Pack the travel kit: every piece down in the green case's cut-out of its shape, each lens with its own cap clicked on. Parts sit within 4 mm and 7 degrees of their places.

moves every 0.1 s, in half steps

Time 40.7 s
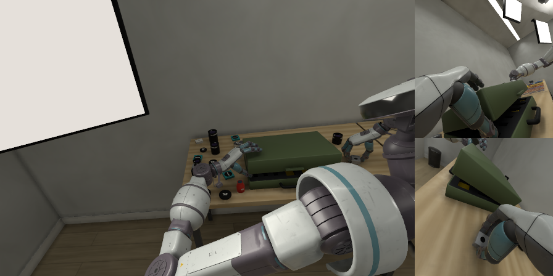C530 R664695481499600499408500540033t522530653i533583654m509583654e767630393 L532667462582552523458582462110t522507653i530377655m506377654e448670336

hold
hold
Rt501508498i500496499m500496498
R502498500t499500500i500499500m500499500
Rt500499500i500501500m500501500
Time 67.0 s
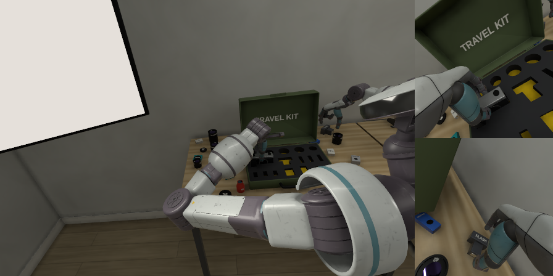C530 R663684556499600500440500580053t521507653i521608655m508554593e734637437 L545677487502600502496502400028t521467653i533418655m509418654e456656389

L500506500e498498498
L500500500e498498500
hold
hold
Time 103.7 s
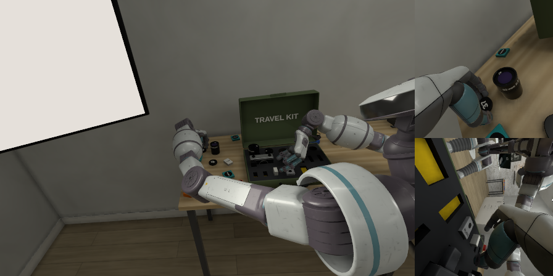C530 R566675464426567510485499401046t521512653i521604655m509554592e702669443 L467694547501600503460504409039t522476654i533417655m509416655e472649413

R583474534496542481500e590450483 Lt500486498i500506499m500505498
R594484539493548478500e596452472 Lt502472493i499512496m500511495
R597490542491552477500e591454467 L500504500t503461488i498517494m499516493
R598494546488552479500e584454463 L500496500
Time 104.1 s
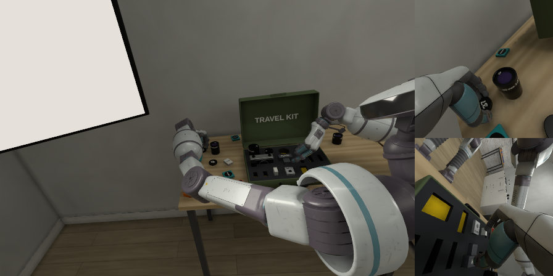C530 R588673474447579531450499414047t521511653i521604655m509554592e722658438 L467694547501600503460504409035t522473653i534418654m509417654e472650412

R598496546486552481500e576454463 L500484502t503463489i497518495m499518493
R600496548483552482500 L500460502
R600498548483552482500 L502438498e488472499
R598496550481554484500 L506416493e480464496
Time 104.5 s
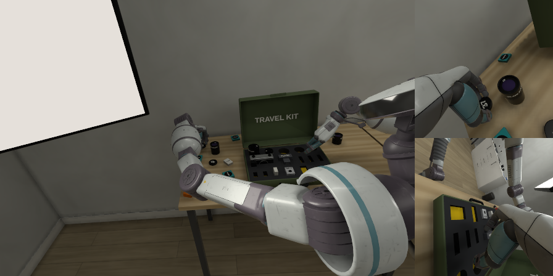C530 R611672485472589537420499440047t521512653i521604655m509554592e737649430 L467683547501600504460504409035t522473653i534418655m508417654e471646412

R598496550481554486500 L512404484500502500500e478466489
R596498556478552489500 L529406461500504500500e465478474
R595498564477552491500 L548414441500508498500
R592498567477554493500 L562440421498510498500
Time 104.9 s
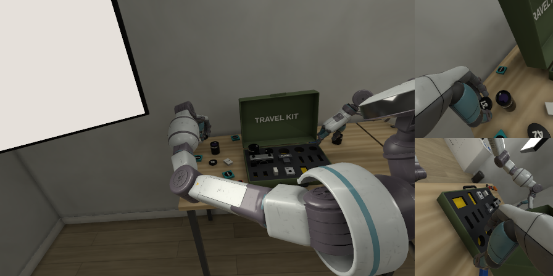C530 R633672497493596527403499477047t521512653i521604655m509554592e746642423 L475664536501600505456505410035t522473653i534418655m508417654e463642406

R589498573477554495500 L573462409498512498500
R585498580476552497500e509482496 L578482404498514498500
R580500585478550499500e501484504 L579496402497514497500
R572504585479548502500e494488511 L580500403497514497500
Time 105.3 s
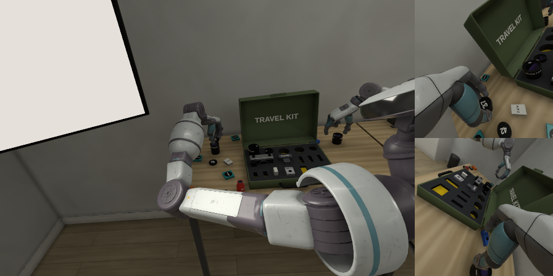C530 R652672514501600510401499517047t521512653i521604655m509554592e748638422 L491660515501600504448504415035t522473653i534418655m508417654e454645391

R563510579481544504500e491494512 L582502403498514498500
R550518564487534503500 L586500406498514498500e475502447
R535526545491524502500 L594502414497516497500e482502461
R518528522496512501500 L605500433497516497500e496506489
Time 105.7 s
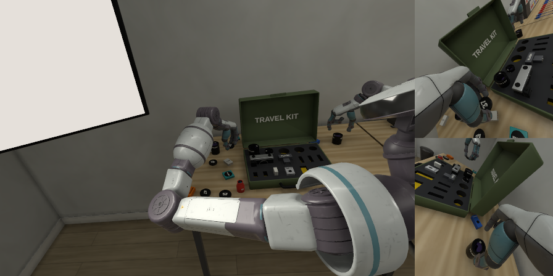C530 R662676526499600499408500540047t521512653i521604655m509554592e746638424 L511660496501600504439504421035t522473653i534418655m508417654e448646379

R505526507 L615502453497516497500e511514515
R499516504502500498500 L622502486498514498500e529518547
R500508502 L624502513498512498500
L621504535498512498500
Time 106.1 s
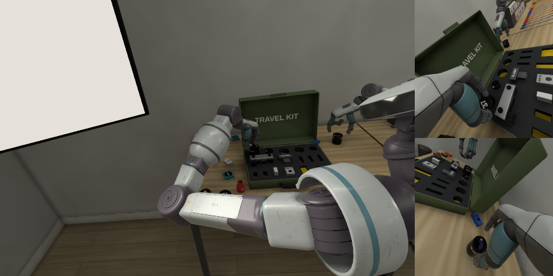C530 R663679526500600499408500540047t521512653i521604655m509554592e746639424 L537661494502600503431504427035t522473653i534418655m508417654e453649388

R500502500500500500500 L614508549498512500500
L602522551500508500500
L586536545500506498500
L557550529500504498500e536522530
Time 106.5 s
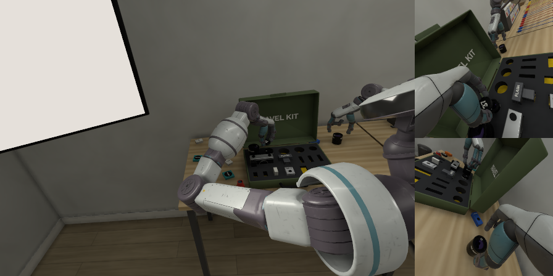C530 R663680526500600499408500540047t521512653i521604655m509554592e746639424 L558666504503600502427503432035t522473653i534418655m508417654e468655405

L528554514502502498500
L507544504
L500530500
L500518500
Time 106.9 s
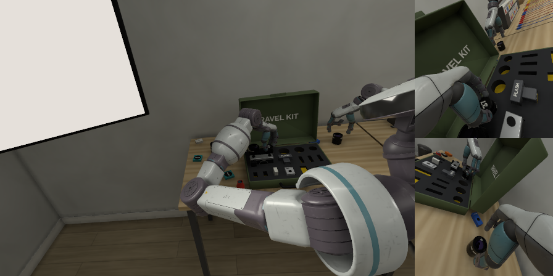C530 R662679526500600499408500540047t521512653i521604655m509554592e746639424 L560675505503600503427504432035t522473653i534418655m508417654e470658406

L500508500
L500502500
hold
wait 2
L502508500500500502500
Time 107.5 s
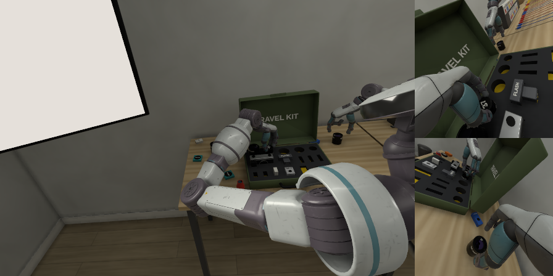C530 R662679526500600499408500540047t521512653i521604655m509554592e746639424 L560675505503600503427504432035t522473653i534418655m508417654e470659405

L503514503
L503514503
L502512500
L500518498
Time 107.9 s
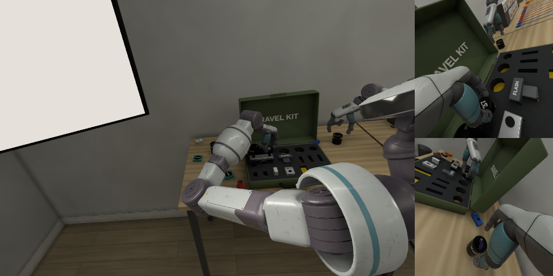C530 R662679526500600499408500540047t521512653i521604655m509554592e746639424 L561678506502600503427504432035t522473653i534418655m508417654e471660405

L500522500
L500528500
L500532500t504463489i498519494m500517494
L500532500
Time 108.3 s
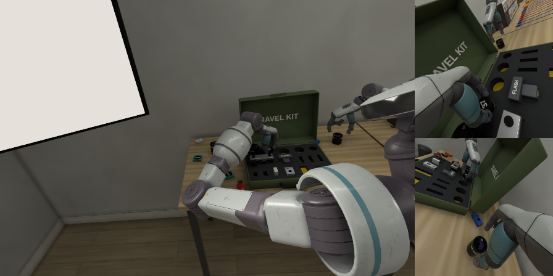C530 R663679526500600500408500540047t521512653i521604655m509554592e746639424 L561679506503600504427504432035t521473653i534419655m508417654e471661405

hold
hold
L500518500
L500504500
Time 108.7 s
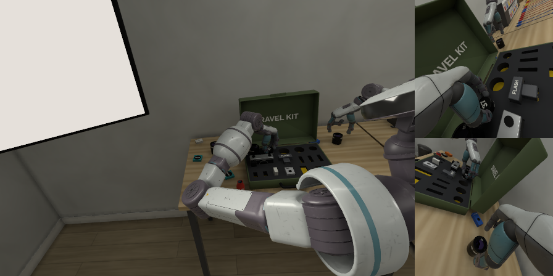C530 R663679526500600500408500540047t521512653i521604655m509554592e746639424 L561679506502600503427504432035t521473653i535419654m509417654e471661405

L500496500
L500488498500502500500
R500498500 L500486498
hold
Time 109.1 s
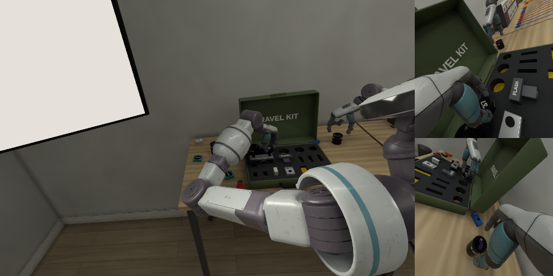C530 R662679526500600499408500540047t521512653i521604655m509554592e746639424 L561677505502600503426504433035t522473653i535419655m509417654e471660405

hold
hold
R500508500t500505500i500496500 L500506500t501481496i498509498m499509497
R500516500t500506500i500495500 L500510500t499500500i500501500m500501500
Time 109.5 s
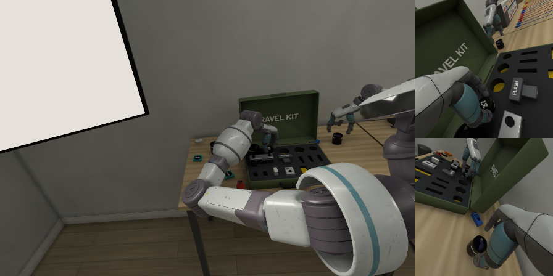C530 R662680526500600499408500540044t521513653i521603655m509554592e746640424 L561678505502600503426504433036t522474653i535418655m509417655e471660405

R500526500498500500500t500506500i500495500 L500508500t500501500i500499500m500499500
R500532500t500504500i500495500
R500528500t500504500i501495500 Lt501500500i500499500m500499500
R500520500i501495500 Li500499500m500499500
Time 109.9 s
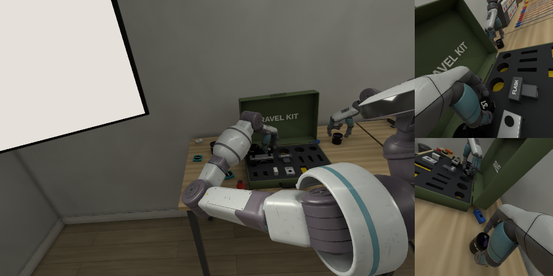C530 R662686526500600498408500540036t521519653i521596655m509554592e745642424 L561679506502600503426504433040t522476653i535417655m509415655e471661405

R500510500t500504500i501495500 Lt500504500i500495500m500495500
R500506500t500504500i500495500 L500498500t500506499i499488499m500490499
Rt500504500i500495500 L500486500t500508499i499487499m500489499
Rt500504500i499500500 L498470500t500508500i499487500m500489500
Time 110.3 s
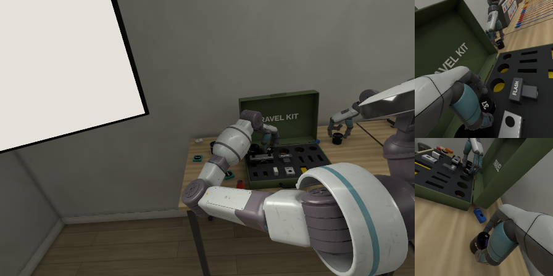C530 R662687526500600499408500540029t521523653i522591655m509554592e745642424 L561677506502600503426504433058t522483653i534405654m509405654e471660405

Rt500504500i500501500 L494450499t500509500i499489500m500490500
Rt500504499i500495499 L485436495500498500500t500509500i500490500m500490500e488464508
Rt501512498i502485498m500500497 L458432485t500505500m500493500
Rt501520495i503477495m500499496 L428440474500498500500
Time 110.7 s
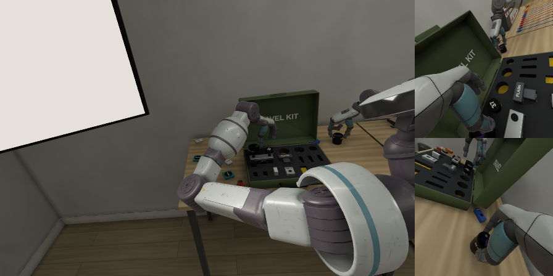C530 R663688526500600499408500540026t521525653i522590654m509554591e745642424 L554663503502600503427504432077t522491653i534394654m509394654e468654406

R498492500t502522495i504477495 L405460467498496500500
R498480500t502524495i504477495m500500496 L394478462498494500500
R498458498m500500496 L389490464
R497438493m500500496 L386496469498496502500e448478427
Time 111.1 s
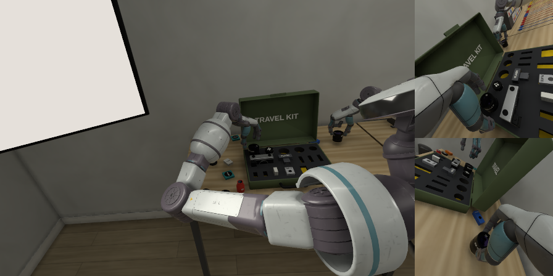C530 R662681526500600499408500540025t521526653i523589655m509554586e745641424 L531659496502600503429504429078t522491653i534394654m509394654e456650392

R486426481i502477494m500500496 L385500485498494502500e458476440
R472426461498502500500 L386500508498494502500
R453442434498506500500m500500496e519474486 L394502536498494502500
R437464415500506500500e523480478 L404500563500494502500
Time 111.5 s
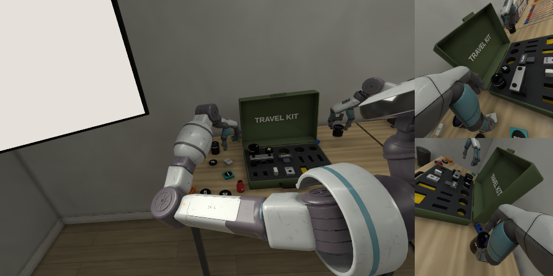C530 R654667515500600499410501543025t521526653i522589655m509554581e748636423 L507659500502600502433502426078t522491653i534394654m509394654e450646383

R423484410500506502500e516490483 L422500585500494502500
R414496416500508502500m500502498 L436502599500494502500
R399502437500508502500 L446508607500494502500
R388502461500506502500 L452514608
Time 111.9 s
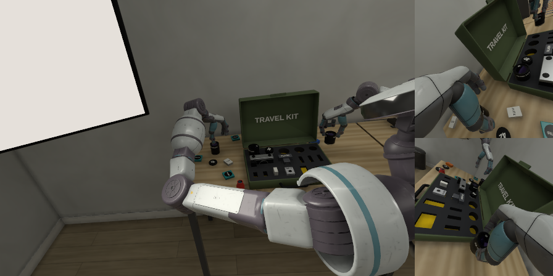C530 R634666499500600499412500548026t521526653i522589655m509555579e749635422 L493659521502600501435502424078t522491653i534393654m509394654e457644396

R379502490498506502500 L458526599501496504500
R381502511500506500500e423514573 L465538585501496504500
R395502520500506500500e424510565 L477548556
R412504520500506502500e434510551 L489550530502498502500
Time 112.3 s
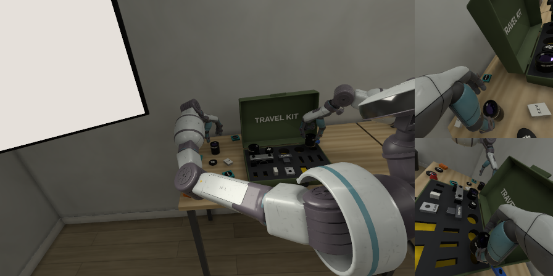C530 R610667501500600498414501552026t521526653i522589655m509555579e733639437 L486668536501600500437501423078t522491653i534393654m509394654e467643410

R431510516502504502500 L497540512
R450516512 L502528502
R472520508502502500500 L502516498
R489522506
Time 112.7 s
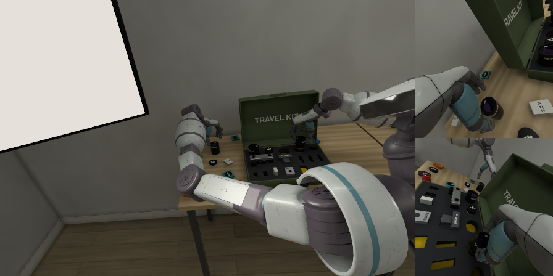C530 R600671504500600499415500553026t521526653i522589655m509555579e723642443 L486674537501600501437501422078t522491653i534393654m509394654e468645410

R498514502 L502500500
R500506500
L500500500
hold
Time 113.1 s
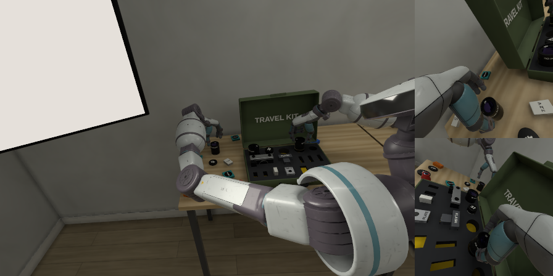C530 R600672504499600499415500553026t521526653i522589655m509555579e723643443 L486674537501600501437501422078t522491653i534393654m509394654e468645410

hold
hold
R502506500
R502512500
R500514500500500502500
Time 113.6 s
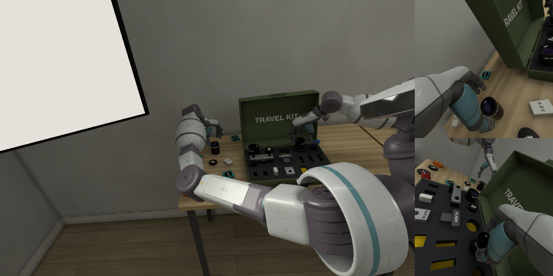C530 R600674504500600499415500553026t521526653i522589655m509555579e723644443 L486674537501600501437501422078t522491653i534393654m509394654e468645410

R500514500
R500522500
R500528500
R500532500
